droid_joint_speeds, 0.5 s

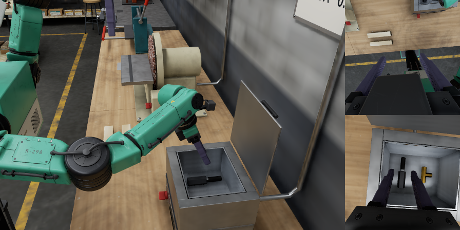R joints 80 18 -66 60 -124 82 37, 621 -53 217, 42 0 -91, 0 -100 0, 40. L joints 167 13 -126 65 159 -115 43, 374 114 572, 0 0 -100, 0 -100 0, 80. Torso joints 895. Camera 414 -746 792, 13 85 -52, 99 -15 0

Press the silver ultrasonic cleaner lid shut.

[0.24, 0.33, 0.11, 0.27, -0.05, -0.10, -0.12, 1.00, 0.00, 0.00, 0.00, 0.00, 0.00, 0.00, 0.00, 0.00, 0.000]
